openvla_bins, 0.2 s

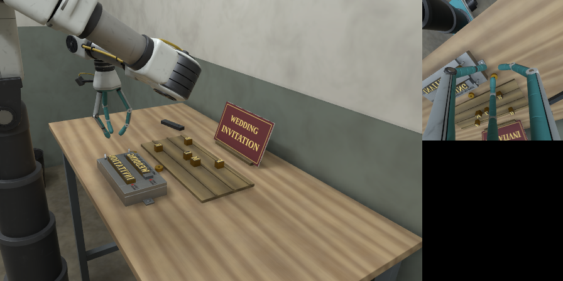R -317 -27 1139, 1 92 39, 48 -35 81, 32, tips 0 -23 200, 19 11 199, -19 12 200. Base. Camera 529, 3 -92 -40

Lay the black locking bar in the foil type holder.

127 128 129 128 128 128 47 128 128 128 128 128 128 128 128 128 123 173 128
